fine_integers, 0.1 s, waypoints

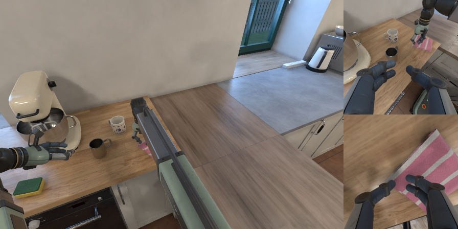R 697 -159 28, 0 0 -100, -40 -92 0, 21, tips 0 -20 145, 12 18 146, -12 18 146. L 584 152 231, 51 -57 -64, -74 -67 0, 21, tips 0 20 146, 12 -18 146, -12 -18 146. Camera 39 -34 745, 71 -31 -63, -40 -92 0
69737,-15880,2790,-30751,6352,60,2084,0,-1959,14517,1152,1835,14639,-1151,1835,14639,58386,15165,23128,23511,-10501,10968,2100,0,1968,14557,1152,-1842,14635,-1151,-1842,14635

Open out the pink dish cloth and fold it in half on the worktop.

69757,-15869,2107,-30772,6192,-51,2066,0,-1939,14503,1152,1871,14650,-1152,1871,14650,58325,15182,23085,23512,-10502,10969,2101,0,1968,14587,1152,-1879,14646,-1152,-1879,14646
